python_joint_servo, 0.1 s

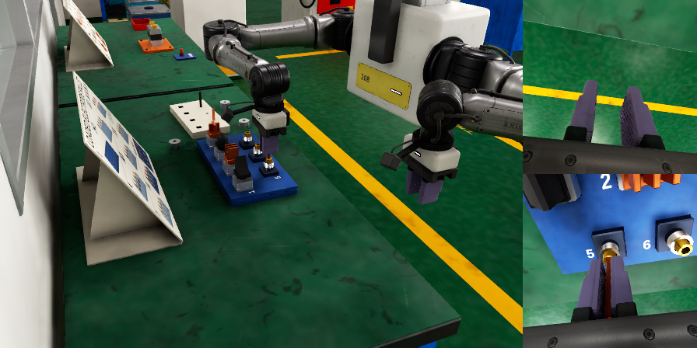R joints 89 18 -92 109 88 -89 98, 434 2 97, 0 0 -100, -14 -99 0, 7. L joints 99 89 -91 136 96 -95 39, 322 390 151, 0 0 -100, -14 -99 0, 27. Torso joints 269. Base. Camera 951 906 630, -42 -76 -51, -88 48 0
right.servo_j([1.552, 0.322, -1.598, 1.898, 1.544, -1.548, 1.713])
right.gripper.move(0.007)
left.servo_j([1.719, 1.546, -1.592, 2.370, 1.670, -1.657, 0.689])
left.gripper.move(0.027)
torso.move(0.269)
base.move(0.000, 0.000, 0.000)

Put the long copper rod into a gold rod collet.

right.servo_j([1.551, 0.321, -1.618, 1.896, 1.537, -1.529, 1.713])
right.gripper.move(0.000)
left.servo_j([1.716, 1.546, -1.595, 2.370, 1.666, -1.653, 0.689])
torso.move(0.271)
